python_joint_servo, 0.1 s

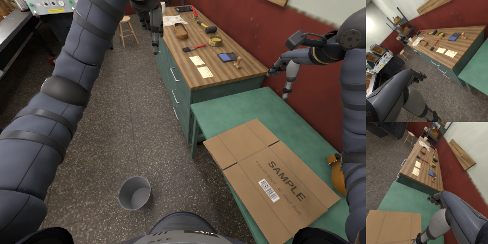R joints 50 44 -12 117 50 -113 30, 518 -305 1162, 0 0 -100, 100 0 0, 96, tips 15 -12 123, 21 106 124, 4 106 125, -13 107 122, -28 104 102. L joints 81 11 -39 87 37 -115 42, 609 80 1253, 0 0 -100, -100 0 0, 96, tips 15 12 123, 21 -106 124, 4 -106 125, -13 -107 122, -28 -104 102. Torso joints 757. Base. Head 0 52. Camera 129 1 1461, 61 0 -79, 0 -100 0
right.servo_j([0.868, 0.769, -0.218, 2.046, 0.877, -1.964, 0.516])
right.gripper.move(0.096)
right.move_thumb(0.015, -0.012, 0.123)
right.move_index(0.021, 0.106, 0.124)
right.move_middle(0.004, 0.106, 0.125)
right.move_ring(-0.013, 0.107, 0.122)
right.move_little(-0.028, 0.104, 0.102)
left.servo_j([1.420, 0.197, -0.679, 1.525, 0.650, -2.009, 0.734])
left.gripper.move(0.096)
left.move_thumb(0.015, 0.012, 0.123)
left.move_index(0.021, -0.106, 0.124)
left.move_middle(0.004, -0.106, 0.125)
left.move_ring(-0.013, -0.107, 0.122)
left.move_little(-0.028, -0.104, 0.102)
torso.move(0.757)
base.move(0.000, 0.000, 0.000)
head.move(0.001, 0.908)

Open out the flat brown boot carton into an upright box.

right.servo_j([0.865, 0.772, -0.212, 2.057, 0.881, -1.968, 0.520])
left.servo_j([1.420, 0.199, -0.677, 1.538, 0.651, -2.017, 0.739])
base.move(0.007, 0.000, 0.001)
head.move(0.002, 0.906)
